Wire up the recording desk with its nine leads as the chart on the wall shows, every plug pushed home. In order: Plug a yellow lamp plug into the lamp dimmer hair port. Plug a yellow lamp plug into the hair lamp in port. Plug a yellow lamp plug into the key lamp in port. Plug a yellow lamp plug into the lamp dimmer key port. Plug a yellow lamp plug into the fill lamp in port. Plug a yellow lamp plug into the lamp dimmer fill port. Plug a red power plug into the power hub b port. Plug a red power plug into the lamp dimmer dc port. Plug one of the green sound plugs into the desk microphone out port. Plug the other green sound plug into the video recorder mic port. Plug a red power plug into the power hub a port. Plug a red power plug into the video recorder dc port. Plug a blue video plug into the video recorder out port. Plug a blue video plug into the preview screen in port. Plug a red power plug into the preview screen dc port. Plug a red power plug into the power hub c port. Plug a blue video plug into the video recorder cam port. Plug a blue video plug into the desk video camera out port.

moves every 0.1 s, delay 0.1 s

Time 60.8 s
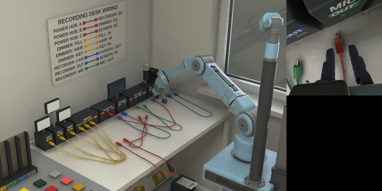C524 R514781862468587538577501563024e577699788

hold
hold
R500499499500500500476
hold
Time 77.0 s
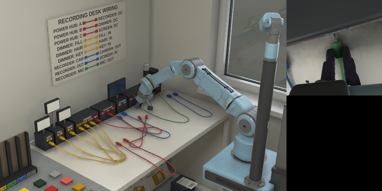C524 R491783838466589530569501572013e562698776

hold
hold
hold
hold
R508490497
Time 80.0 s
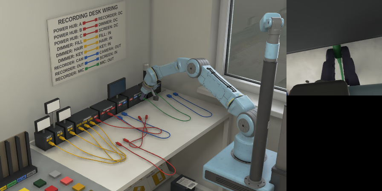C524 R497775851465589528564501577012e570701784

hold
R497500501
R499500500501499501510
R499500500500499501508
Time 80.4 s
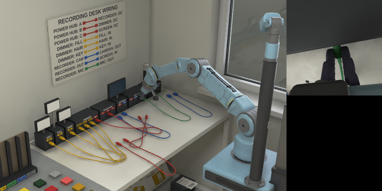C524 R497775851465589528564501577012e570701784

hold
R501501500
R501500499
R501496498
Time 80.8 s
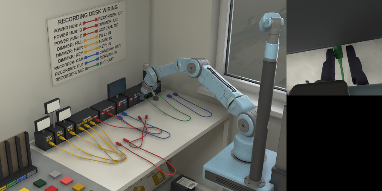C524 R497775851464589528563501577020e570700784

R501492495501500500504
R504484490500501500500
R506478483500504500500
R503484469500509500500
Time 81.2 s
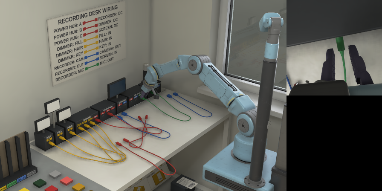C524 R499770848464589529564501577024e571695782

R496494455500514500500
R493500447500517499500
R494500446500518499500e474476450
R494500445499519500500e474480447
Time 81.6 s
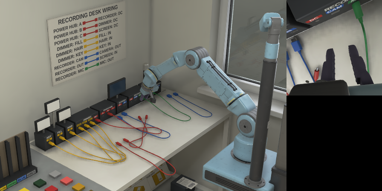C524 R498767829471589536579501561024e565681767

R495500446499519500500e473485445
R495502452500517499500e475492449
R495505459500515499500
R496509468500511499500
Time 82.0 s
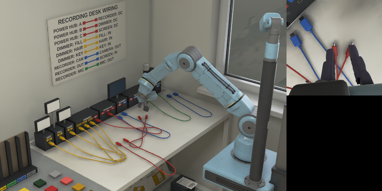C524 R496768807482589541592501538024e555674744

R497511475500507500500
R499508487500504500500
R500504495
hold
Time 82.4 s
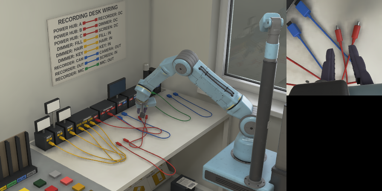C524 R495771798486589543596501529024e550675734

hold
R498508509500498500494
R496517518500496500500
R496525519
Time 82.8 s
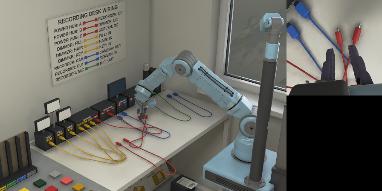C524 R495774801485589543595501531022e549677735

R496526513
R499519504
R503509496
R504502494
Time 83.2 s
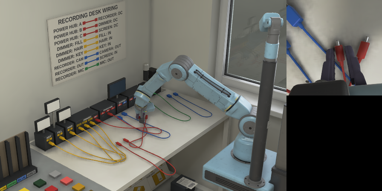C524 R494783805485589542595501532018e546684741

hold
hold
hold
hold
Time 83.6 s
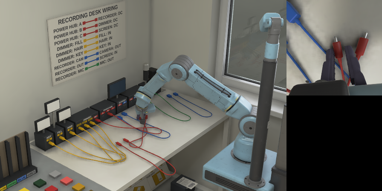C524 R495783804484589542595501532018e546684740

hold
R500500500500500500482
hold
R499500500
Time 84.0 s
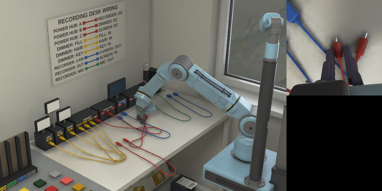C524 R495783804484589542595501532013e546684740

hold
hold
hold
hold
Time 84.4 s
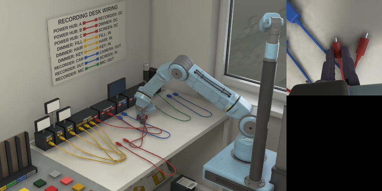C524 R494783804485589542595501532012e546684740

hold
R500485500
R499470499500499500500
R494465496500497500500
R484471493500494499500
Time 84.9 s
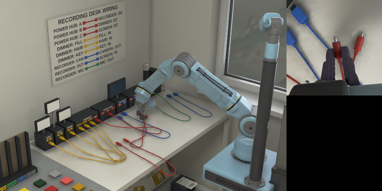C524 R494775803484589542594501533012e548680739

R469483487500488499500
R458495481500484500500
R452501479500482501500
R451501479500481501500
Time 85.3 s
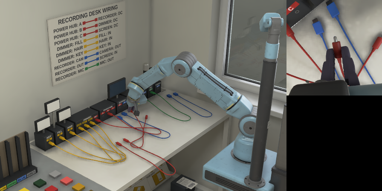C524 R480769797477589538586501551012e549679738

R452500479500481500500
R454501480500482500500
R463503484500485501500
R474507490500489501500
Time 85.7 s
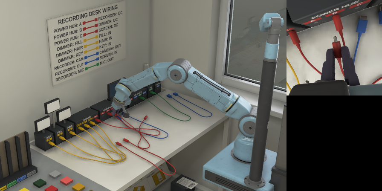C524 R459769787467589531569501572012e544688741

R483513497
R489517501500498500500
R494512502
hold
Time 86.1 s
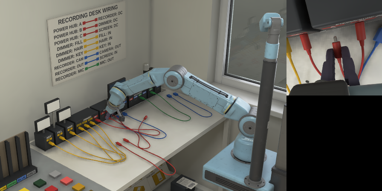C524 R453775786465589528563501578012e540697743

hold
hold
R497500503
R495499506500500501500
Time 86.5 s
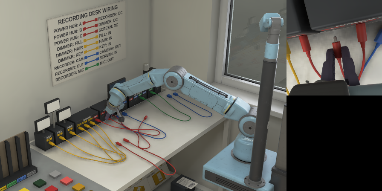C524 R452775786464589528563501577012e539698743

R494500506
R494499505
R494500504
R494501504
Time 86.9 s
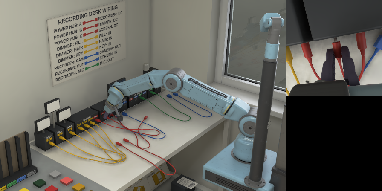C524 R450775789464589528563501577012e539701744

R493500505
R492501506
R493501506
R494501504
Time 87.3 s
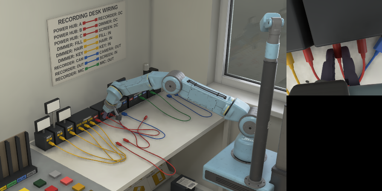C524 R449775790465589528564501577012e538704745

hold
hold
R498501501
R500501500501499501510
R500501499500499500508
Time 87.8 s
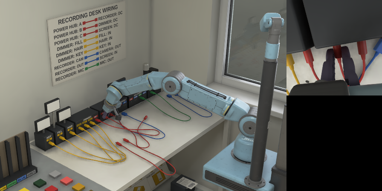C524 R449775790464589528564501577012e538704745

hold
hold
R500499500
R501496498
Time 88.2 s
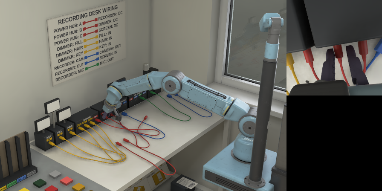C524 R448775790464589527563501578020e538704745

R502492496500500501504
R506484494500501501500
R512480494500503500500
R519485499500509499500
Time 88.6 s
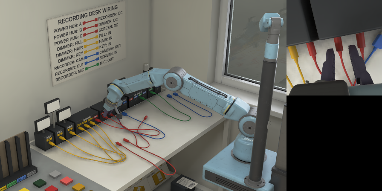C524 R450770788464589528564502577024e539699744

R524494505500515499500
R525499507500518500500
R524499507500518500500
R523500507500518500500
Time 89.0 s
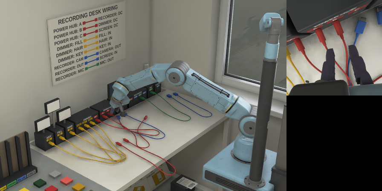C524 R461767790471589535579502561024e542690739

R524500507500518499500
R525500507500518499500
R525499507500518500500
R525500507500517500500
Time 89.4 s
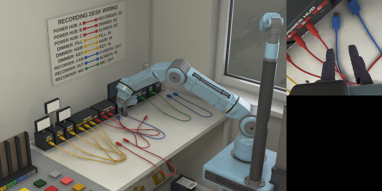C524 R471768793482589541593501538024e542686734

R525500507500518499500
R525500506500518499500
R524500506500517500500
R524500506500518500500
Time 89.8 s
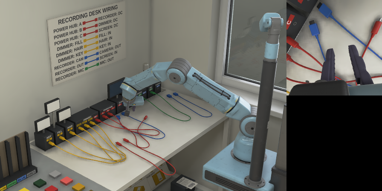C524 R482768796494589544599501512024e542684730

R523500506500518500500e501498499
R519501504499516499500
R515502504499514499500
R517506504500513499500
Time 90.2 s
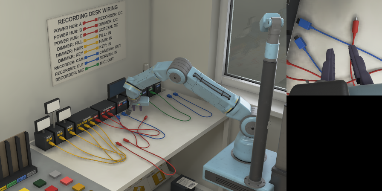C524 R491768798505590544599501486024e543683729

R521508505500512500500
R520508505500510500500
R514506504500508500500
R507504501500505500500
